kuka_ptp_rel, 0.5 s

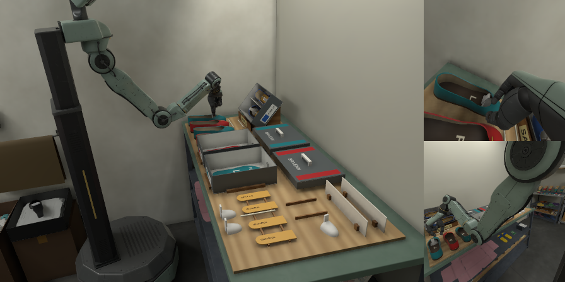R joints 5 30 93 35 -102 -51, 668 72 96, 1 2 -100, 51 86 2, 10, tips 20 36 149, 21 77 151, 8 53 89, -14 48 79. Torso joints 587. Base. Camera -124 -1649 767, 37 83 -41, 90 -43 -7

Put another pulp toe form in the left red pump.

PTP_REL {A1 3.21, A2 -3.13, A3 7.57, A4 -2.51, A5 -0.47, A6 8.93}
GRIP(4.8)
SET_thumb({thumb_x -0.7, thumb_y 3.0, thumb_z -0.5})
SET_index({index_x 0.1, index_y -4.4, index_z -0.9})
SET_middle({middle_x -1.0, middle_y -0.2, middle_z 0.2})
